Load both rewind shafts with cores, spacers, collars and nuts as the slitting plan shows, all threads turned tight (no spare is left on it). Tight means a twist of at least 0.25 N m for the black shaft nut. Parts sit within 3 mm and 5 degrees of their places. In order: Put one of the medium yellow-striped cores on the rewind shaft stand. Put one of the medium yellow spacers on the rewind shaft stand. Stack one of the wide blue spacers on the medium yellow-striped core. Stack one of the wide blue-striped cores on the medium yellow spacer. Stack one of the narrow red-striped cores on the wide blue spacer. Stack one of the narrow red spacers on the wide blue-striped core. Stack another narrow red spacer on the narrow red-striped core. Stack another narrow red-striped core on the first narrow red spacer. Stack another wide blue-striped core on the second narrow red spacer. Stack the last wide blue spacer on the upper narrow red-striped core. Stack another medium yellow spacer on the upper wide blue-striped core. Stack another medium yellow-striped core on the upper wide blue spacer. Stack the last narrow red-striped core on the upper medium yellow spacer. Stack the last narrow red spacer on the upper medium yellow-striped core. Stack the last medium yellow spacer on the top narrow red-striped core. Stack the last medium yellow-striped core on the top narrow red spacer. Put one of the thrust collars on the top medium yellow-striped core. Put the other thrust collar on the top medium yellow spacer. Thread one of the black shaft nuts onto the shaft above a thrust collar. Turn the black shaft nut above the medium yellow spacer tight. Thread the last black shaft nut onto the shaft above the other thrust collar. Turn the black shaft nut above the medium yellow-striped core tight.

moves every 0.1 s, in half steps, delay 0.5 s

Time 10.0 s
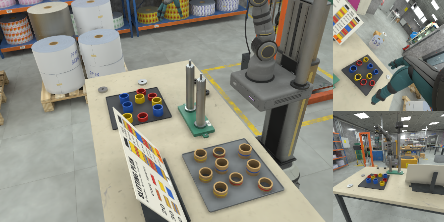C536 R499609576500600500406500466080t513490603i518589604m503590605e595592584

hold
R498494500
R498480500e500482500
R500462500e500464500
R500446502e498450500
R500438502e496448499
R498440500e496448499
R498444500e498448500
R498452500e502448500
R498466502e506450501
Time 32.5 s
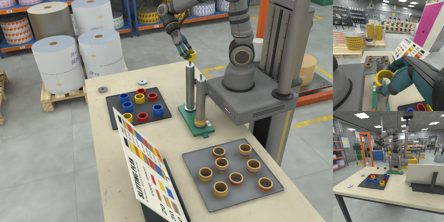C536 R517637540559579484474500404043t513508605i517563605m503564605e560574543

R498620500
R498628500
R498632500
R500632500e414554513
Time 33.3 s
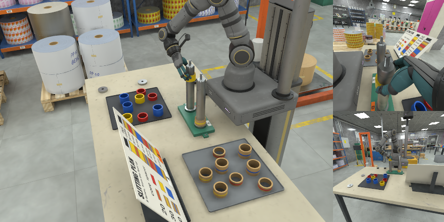C536 R517666540560579483474500404043t513508605i517563605m503564605e544579546

R500564500
R500544500t501516498i500489498m500494499
R500524500t500506500i500496500m500498500
Rt500499500i500501500m500501500
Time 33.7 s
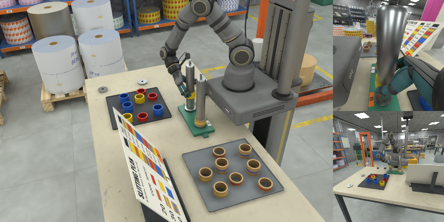C536 R517689540560578483474500403043t513508605i517563605m503564605e529589549

Rt500499500i500501500m500501500
Rt500498500i500502500m500502500
Rt500498500i500502500m500502500
Rt500495500i500507500m500507500
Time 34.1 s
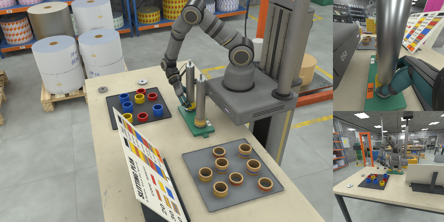C536 R517702540560579484474500404043t512508605i518563605m504564605e522597552

Rt500492500i500512500m500511500
Rt500495500
Rt500499500
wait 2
R475494507
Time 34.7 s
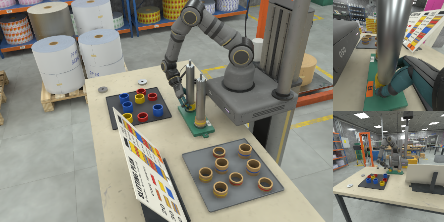C536 R517703540559579484474500404050t513504605i518567606m504568605e522598552

R448488511
R417480515500502498500
R397474513500504498500
R386468509500506500500
R380466504500506500500
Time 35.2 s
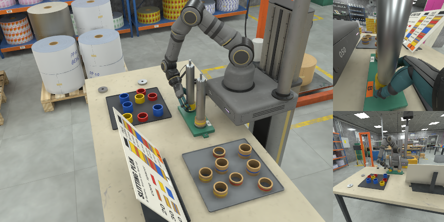C536 R517703540559579484474500404064t513500605i518578606m504577605e522598552

R379466500500506500500
R381470498500506500500
R389478497500506500500
R406488497498506500500
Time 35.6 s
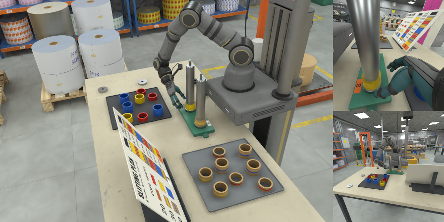C536 R505700542560579483473500404064t513500605i518578606m504577605e520601552

R440506496
R473520494
R495520495
hold
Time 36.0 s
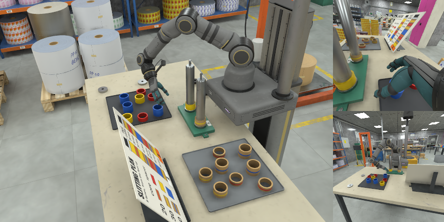C536 R484694542559578482470501405064t513500605i518578606m504577605e515608552

hold
hold
hold
R506516499e499504494
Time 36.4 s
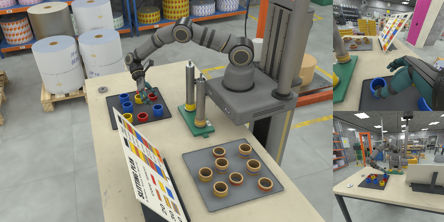C536 R472694542559578480468500405064t513500605i518578606m504577605e512617553

R515534496502502500500e495508491
R521550493
R523552493t500501500i500499500m500497500
R521544495t500503500i500497500m500495500
R517534494
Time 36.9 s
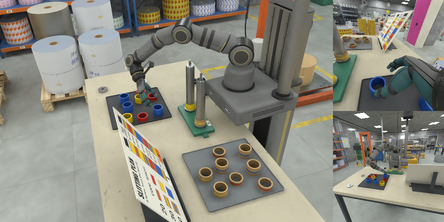C536 R472696541559578479467500405064t513500605i518578606m504577605e511617554

Rt500503500i500497500m500495500
R504508499t500503500i500497500m500495500
Rt500503500i500497500m500495500
Rt500503500i500497500m500495500
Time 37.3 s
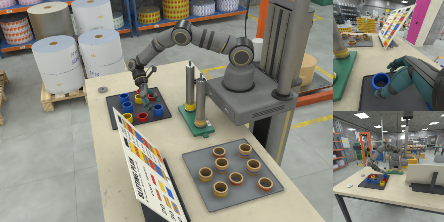C536 R475703540559578479467500406064t513501605i518577606m504577605e511619552

Rt500503500i500497500m500495500
Rt500503500i500496500m500495500
Rt500503500i500496500m500495500
Rt500499500i500496500m500500499
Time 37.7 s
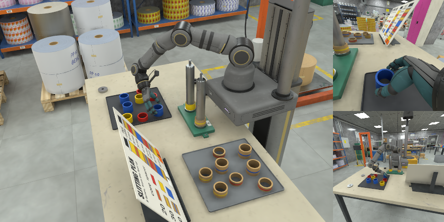C536 R477707540559578480467500406056t513504605i518574606m504571605e510620553

Ri500495500
Ri500495500
Ri500495500
hold
Rt500508500i500495499m500498500
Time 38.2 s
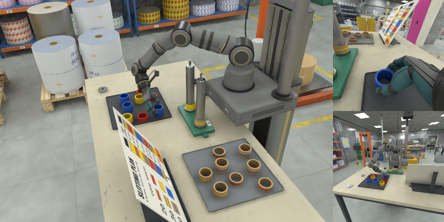C536 R477707540559578480467500406048t513506605i518568606m504565606e510620553

Rt501517499i500491498m500496500
Rt501523497i500488497m500494499
R500494500i499487497
R502470498500498500500t501522497i499485497m500492499
R505438495
R518406484500492500500t502521497m500492498
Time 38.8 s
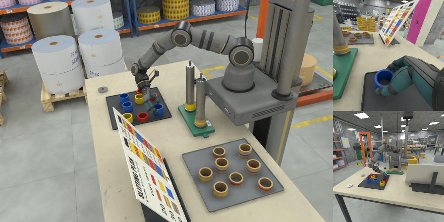C536 R477707540559578480467500406046t513506605i518563606m504565605e510620553

R532386474500486500500
R545378462498480500500
R554378457498478500500
R559380453498476498500
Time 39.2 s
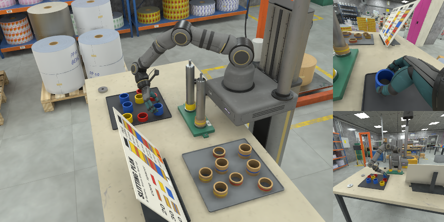C536 R477705540559578480467500406043t512508605i518563605m503564605e511619552

R561380454500474498500
R563382452500474498500
R565382452500474498500
R567384452498476498500
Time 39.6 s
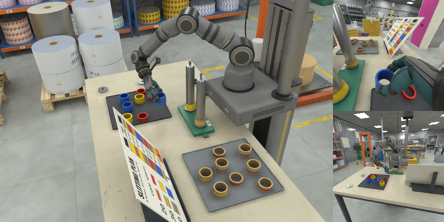C536 R483686535560579484475500403043t513508605i518563606m503564605e516605549

R567384450498476498500
R571388451498474498500
R577394450500472498500
R584412449500466498500
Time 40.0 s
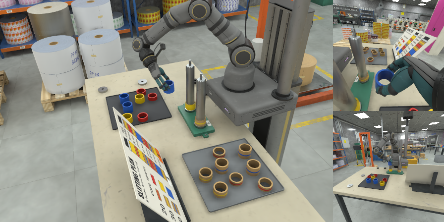C536 R493665527561579493489500401043t513508605i518563606m503564605e528590543

R588430449500460498500
R583458455500456498500
R572478463500458498500
R554496473500466498500
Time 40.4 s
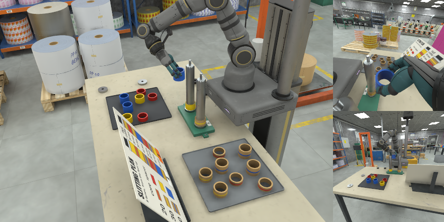C536 R505646519562579502503500400043t513508605i518563606m503564605e542580540

R537504481498476498500
R519504490498486498500
R506502497
R500500500500498500500
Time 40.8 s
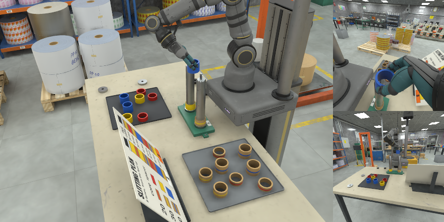C536 R520635511559579517526501404043t513508605i518563606m503564605e555575537

hold
hold
R498524500
R498550500
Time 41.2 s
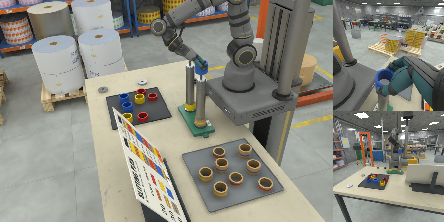C536 R526635508557578525539500408043t513508605i518563606m503564605e558574536

R498570500
R498576500
R500592502
R500610502
R500628502
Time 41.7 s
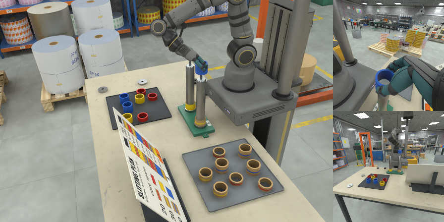C536 R526636508557578525540500408043t513508605i518563606m503564605e558574536

R498636500e422534479
R498636500t500522497e418544477
R498632500
R500616502
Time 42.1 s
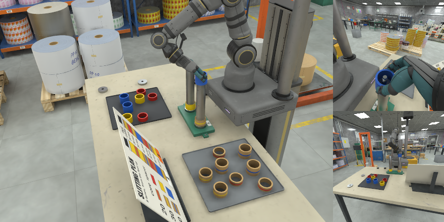C536 R526649508557578525540500408043t513508605i518563606m503564605e552576535

R498596502
R498570500
R498548500t500516499i500489498m501494499
R500526500t500506500i500496500m500498500
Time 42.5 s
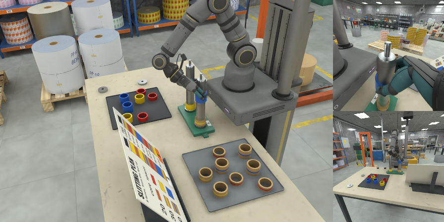C536 R526672508558578525540500408043t513508605i518563606m503564605e539582532

Rt500499500i500501500m500501500
Rt500499500
Rt500499500i500502500m500502500
Rt500498500i500502500m500503500
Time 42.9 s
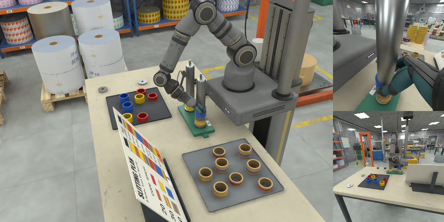C536 R526690508558578525540500408043t512508605i518563606m503564605e528590530

Rt500495500i500508500m500508500
Rt500491499i500513499m500511500
Rt500494499m500510500
Rt500499500
Rt500502500
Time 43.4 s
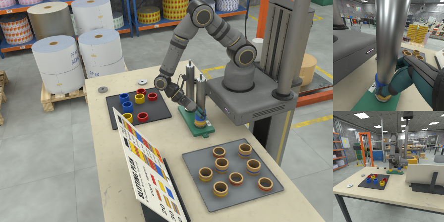C536 R526694508557578525540500408047t513505605i518564606m503565605e526592530

hold
hold
R475492489
R456486470500498500500
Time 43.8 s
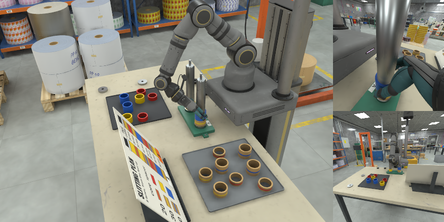C536 R526693508557578525540500408064t513499604i518576605m503575605e526592530

R456480436500488500500
R478478404500476500500
R517480387500468502500
R552486386500468502500
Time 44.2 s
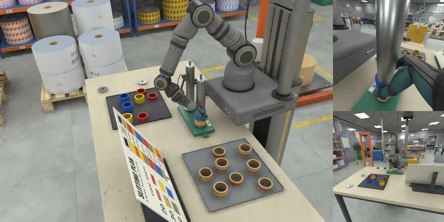C536 R526693508557578525540500408064t513501604i518578605m503578605e526592530

R579494395498470502500
R592500403498474502500e528500443
R599502410498474500500
R602504413498476500500
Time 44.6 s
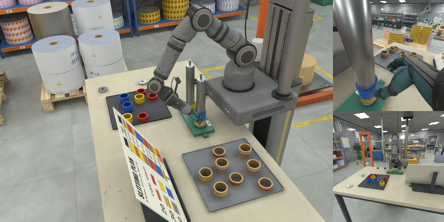C536 R520690497555578530548500412064t513501604i518578605m503578605e525594526

R604504415498476500500
R604506417498478502500
R601512427498480502500
R593520440498484500500
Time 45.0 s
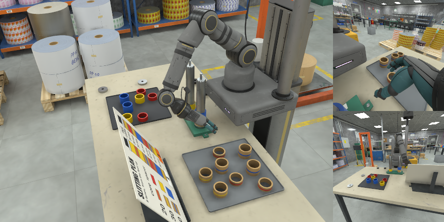C536 R533689479548579539563501422064t513501604i518578605m503578605e528595516

R569526465498488500500
R542528485
R520520499
hold
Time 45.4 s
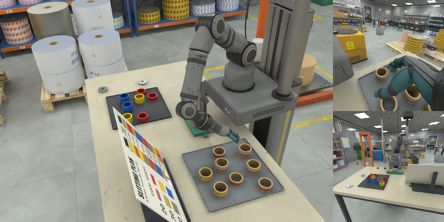C536 R550690464541579545573500432064t513501604i518578605m503578605e533596507

hold
R498500502
hold
hold
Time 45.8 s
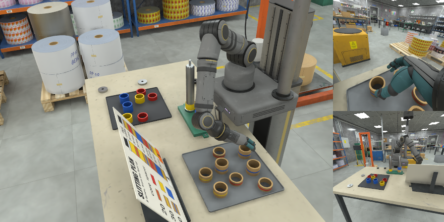C536 R562695457538580547578500437064t513501604i518578605m503578605e535600500

hold
R497498504
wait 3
R505516509
R510532515
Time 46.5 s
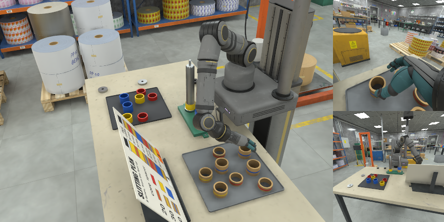C536 R562696457538580547578500437064t513501604i518578605m503578605e535601499

R513548522
R513550522t500504500i500495500m500497500
R512544518t500506500i500493500m500495500
R510532513t500506500i500493500m500495500
R505518509t500506500i500493500m500495500
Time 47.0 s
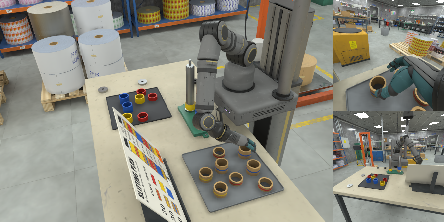C536 R562696458538580547578500437064t513501604i518578605m503578605e535601499

Rt500505500i500494500m500495500
Rt500505500i500494500m500495500
Rt500505500i500495500m500495500
Rt500500501i500500501m500495500
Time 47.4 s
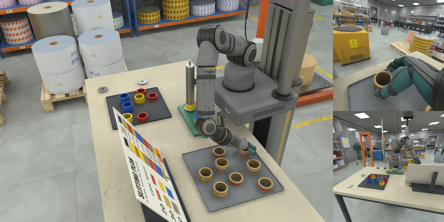C536 R565705461538580547578500437059t513503604i518574605m503576605e533605498

Rm500495500
Rt500508500i499496500m500499500
Rt501518497i499490498m500497499
Rt501524495i499486497m500495498
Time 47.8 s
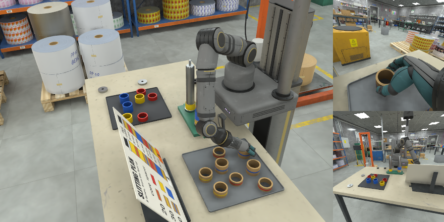C536 R565707462538580547578500437047t513509604i518567605m503570605e532606497

Rt501522496
Rt501521496i500485498m500492499
R500494502
R496470503
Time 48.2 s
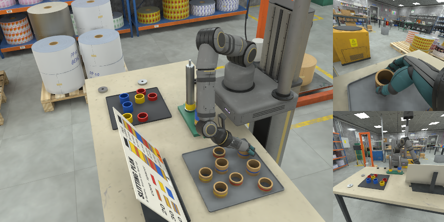C536 R565707462538580547578500437046t513508605i518567606m503566605e532606497

R487440506500502500500e517454522
R464412515500510500500e520434543
R442396525500518500500
R427390537500524500500
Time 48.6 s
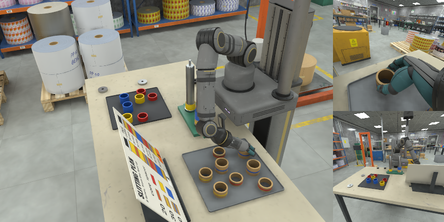C536 R565707462538580547578500437042t513512604i518566605m503567605e532606497

R421390546500526498500
R426390555500528498500
R435390564502530498500
R450388574502530498500
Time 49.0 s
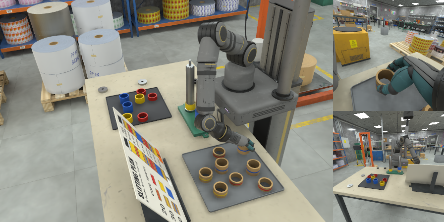C536 R563699463539580546577500436042t513511604i518566606m503567605e534600501

R465388582502530498500
R478392592500532498500
R485396597500534498500
R488402605500536498500
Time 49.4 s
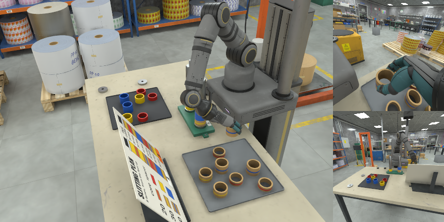C536 R551680470545580539566500425042t513511604i518566606m503567605e539587514

R485408609502538498500
R478416616502542498500
R468426619502544498500
R456438621500546498500
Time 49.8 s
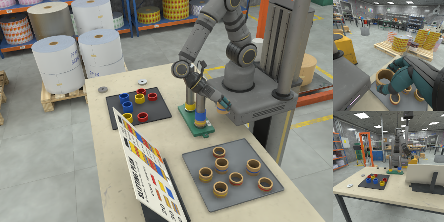C536 R544661483552580530551500414042t513511604i518566606m503567605e552576528

R441450623500546498500
R427464621500546498500
R418476618502544498500
R415488610502542498500
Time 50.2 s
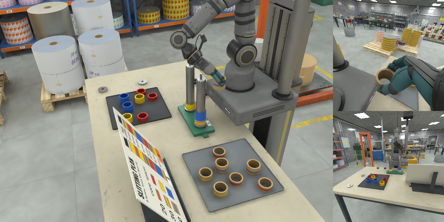C536 R542645501557580518530500404042t513511604i518566606m503567605e570572538

R418496598502538500500
R433502576502528500500
R450506554502520500500
R472506529
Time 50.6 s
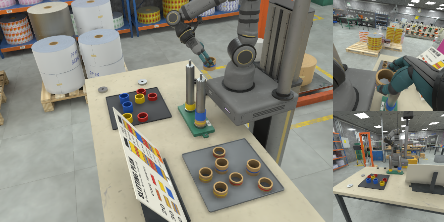C536 R533636521560580500502499400042t513511604i518566606m503567605e575573540

R486504512
hold
hold
hold
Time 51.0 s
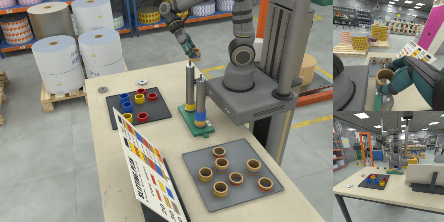C536 R520634537559580487479499402042t513511604i518566606m503567605e564573542

hold
hold
hold
R498500498
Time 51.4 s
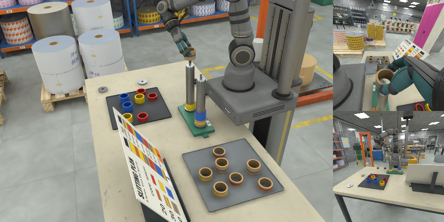C536 R517635541558580485475500403042t513511604i518566606m503567605e560574543

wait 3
R500524500
R500550502
R500568502
R500576502
R498592500
R498612500
